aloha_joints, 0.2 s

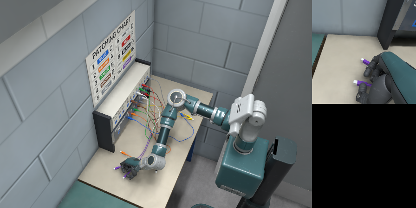R joints 92 9 -121 103 -148 71 -27, 545 114 11, 26 39 -88, 90 -44 7, 6, tips 17 32 107, 18 62 108, 7 44 74, -10 40 66, -21 39 59. Torso joints 634. Base. Camera 146 774 1345, 25 -65 -72, -92 -39 4
[1.606, 0.161, -2.119, 1.805, -2.582, 1.242, -0.469, 0.07, 0.017, 0.032, 0.107, 0.018, 0.062, 0.108, 0.007, 0.044, 0.074, -0.010, 0.040, 0.066, -0.021, 0.039, 0.059, 0.634, 0.000, 0.000, 0.000]

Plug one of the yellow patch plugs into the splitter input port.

[1.615, 0.123, -2.156, 1.782, -2.616, 1.291, -0.493, 0.07, 0.018, 0.032, 0.107, 0.018, 0.062, 0.108, 0.007, 0.044, 0.074, -0.010, 0.040, 0.066, -0.021, 0.039, 0.059, 0.634, 0.000, 0.000, 0.000]
